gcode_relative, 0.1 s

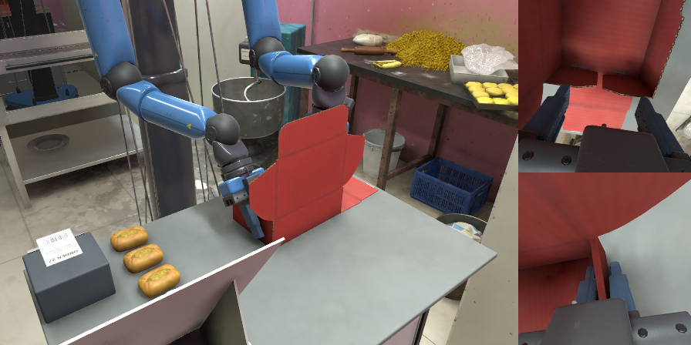R 567 -94 63, 60 3 -80, 4 -100 -1, 16. L 516 119 124, -1 0 -100, -100 -2 1, 83. Base. Camera 1125 -507 604, -70 51 -50, 59 81 0

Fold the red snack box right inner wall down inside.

T1 G91 G1 X0.0 Y0.0 Z0.0 A0.0 B0.0 C0.0 S15.7
T2 G91 G1 X-3.1 Y10.8 Z2.3 A0.1 B0.1 C5.4 S51.8
